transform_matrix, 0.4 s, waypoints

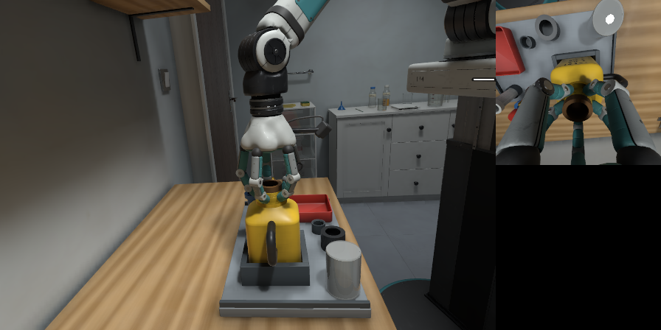R 669 167 191, 1 1 -100, 98 21 1, 37, tips 0 -26 146, 24 -7 145, 15 21 146, -16 22 146, -25 -8 145. Camera 803 677 415, -17 -94 -30, -97 21 -9
matrix: -0.207 0.978 0.013 0.669 0.978 0.207 0.006 0.167 0.003 0.014 -1.000 0.191; gripper: 0.037; thumb: 0.000 -0.026 0.146; index: 0.024 -0.007 0.145; middle: 0.015 0.021 0.146; ring: -0.016 0.022 0.146; little: -0.025 -0.008 0.145

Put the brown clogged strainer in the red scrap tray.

matrix: -0.207 0.978 0.012 0.669 0.978 0.207 0.009 0.167 0.006 0.014 -1.000 0.181; gripper: 0.022; thumb: -0.001 0.000 0.130; index: -0.007 0.002 0.125; middle: -0.010 -0.005 0.122; ring: 0.010 -0.008 0.118; little: 0.009 0.002 0.121
